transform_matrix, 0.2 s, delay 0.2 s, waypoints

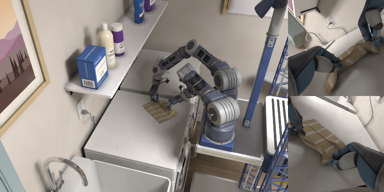R 645 -312 20, -35 10 -93, 54 84 -11, 0, tips 13 32 104, 18 45 106, 3 44 104, -10 36 100. L 547 -247 37, 45 18 -87, -54 -73 -43, 0, tips 12 -35 105, 19 -42 105, 4 -40 105, -11 -38 102. Camera 259 1223 1377, 23 -73 -64, -96 -29 -1
right matrix: -0.767 0.537 -0.351 0.645 0.538 0.836 0.103 -0.312 0.349 -0.110 -0.931 0.020; gripper: 0.000; thumb: 0.013 0.032 0.104; index: 0.018 0.045 0.106; middle: 0.003 0.044 0.104; ring: -0.010 0.036 0.100
left matrix: 0.710 -0.540 0.452 0.547 -0.664 -0.726 0.176 -0.247 0.233 -0.425 -0.875 0.037; gripper: 0.000; thumb: 0.012 -0.035 0.105; index: 0.019 -0.042 0.105; middle: 0.004 -0.040 0.105; ring: -0.011 -0.038 0.102

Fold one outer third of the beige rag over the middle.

right matrix: -0.757 0.551 -0.352 0.644 0.534 0.831 0.153 -0.316 0.377 -0.073 -0.923 0.028; gripper: 0.045; thumb: 0.013 0.011 0.104; index: 0.017 0.067 0.105; middle: 0.004 0.068 0.105; ring: -0.010 0.066 0.102
left matrix: 0.710 -0.541 0.450 0.547 -0.665 -0.725 0.178 -0.246 0.230 -0.426 -0.875 0.036; thumb: 0.015 -0.057 0.095; index: 0.016 -0.029 0.100; middle: 0.004 -0.033 0.101
